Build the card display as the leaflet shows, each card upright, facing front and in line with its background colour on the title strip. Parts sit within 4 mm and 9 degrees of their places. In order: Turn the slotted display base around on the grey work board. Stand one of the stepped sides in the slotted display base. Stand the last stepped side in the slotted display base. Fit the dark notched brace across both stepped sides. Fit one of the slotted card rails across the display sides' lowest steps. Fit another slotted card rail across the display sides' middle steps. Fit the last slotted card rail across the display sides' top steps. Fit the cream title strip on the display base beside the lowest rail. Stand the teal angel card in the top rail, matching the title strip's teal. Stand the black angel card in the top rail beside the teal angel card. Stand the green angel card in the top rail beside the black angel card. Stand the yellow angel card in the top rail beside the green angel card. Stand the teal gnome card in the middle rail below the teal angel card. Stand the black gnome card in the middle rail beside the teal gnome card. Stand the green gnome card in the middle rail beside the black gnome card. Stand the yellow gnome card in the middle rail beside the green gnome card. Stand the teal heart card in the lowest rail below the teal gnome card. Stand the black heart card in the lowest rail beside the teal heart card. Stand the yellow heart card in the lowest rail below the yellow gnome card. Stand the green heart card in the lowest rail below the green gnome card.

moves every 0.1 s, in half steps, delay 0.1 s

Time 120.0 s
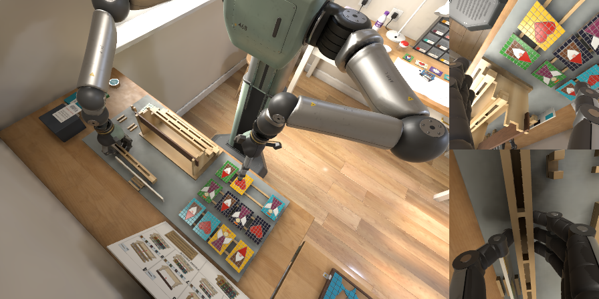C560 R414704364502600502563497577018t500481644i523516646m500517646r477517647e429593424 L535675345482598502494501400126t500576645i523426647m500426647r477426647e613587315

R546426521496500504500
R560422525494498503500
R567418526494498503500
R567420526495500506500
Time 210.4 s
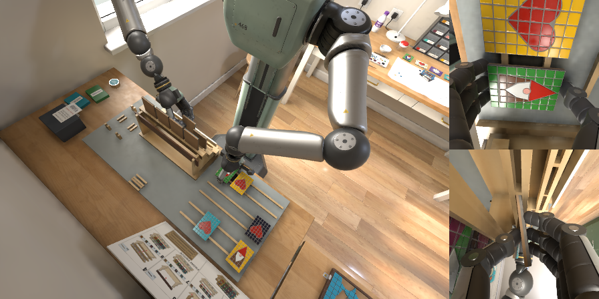C560 R480678381550571451556517581001t500490644i523508646m500508646r477508646e414590477 L528713347500600501438501421086t500554645i523450646m500450646r477450646e583602316

L502500502t500478499i500510500m500510500r500510500
Lt500467497i500516500m500514500r500516500
hold
Lt500467496i500519499m500518499r500519499
R502498500500502502500t500518491i500488495m500490495r500488495 L502498502
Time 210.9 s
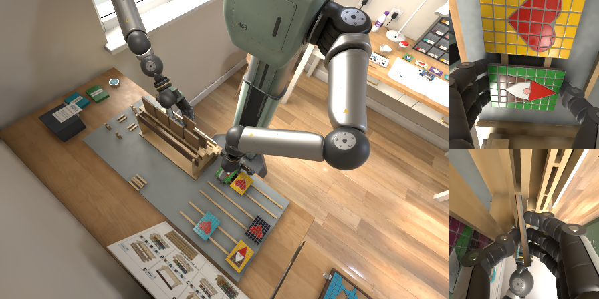C560 R480678382550571451556517581001t500490644i523508646m500508646r477508646e414590477 L528713347500600501438501421083t500552645i523451647m500451646r477451647e583603316

R500504496496514502500t500506498i500496499m500496499r500496499 L502488500
R501510494494524501500t500499500i500501500m500501500r500501500 L498474496498502502500i500518499r500518499
R500508496494524499500 L489452487491504507500
R500502496494522499500t500500499i500501500m500501500r500501500 L481432476484504512500
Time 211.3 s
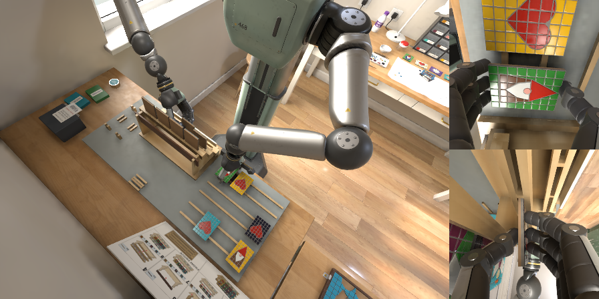C560 R480679380544570443565519574004t500487645i523509646m500509646r477509646e415592478 L527709346499600500437499422083t500552645i523452647m500452646r477452647e584601316

R498500496494520499500i500501500m500501500r500501500 L474422465480506516500
R500500496494518499500r500501500 L465416456476510519500
R502498498492516501500t500497499i500505500m500505500r500505500 L464414449471510521500
R500494502492512503500t500495500i500507500m500507500r500507500 L464414449471510521500
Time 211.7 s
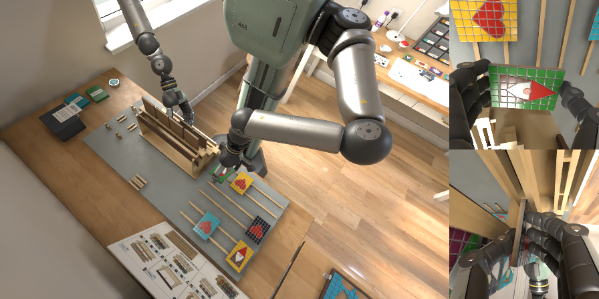C560 R479680379535567435575522563007t500486645i523511646m500511646r477511646e415595481 L520692337486598484434478428083t500552645i523452647m500452646r477452647e587592314

R495488507t500494500i500507500 L463416451473510521500
R493480511t500497500i500503500m500503500r500503500 L463416451471510523500e518460498
R486462515t500499500 L461414451471508523500e516462500
R482446516 L463416451471508521500e522468503
